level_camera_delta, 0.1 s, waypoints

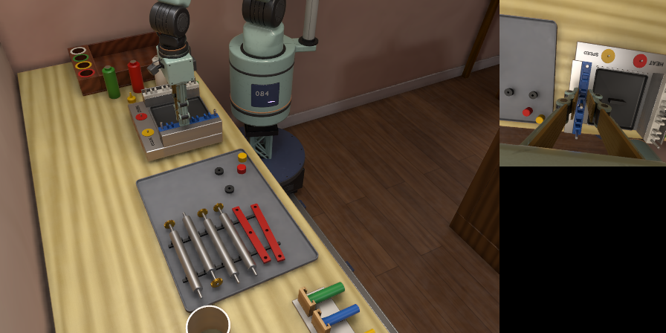R -222 851 1154, 0 100 0, -40 0 92, 22. Base. Camera 980, 0 68 73, 100 0 0

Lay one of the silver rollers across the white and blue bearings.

R500482500499501500500 B500500500
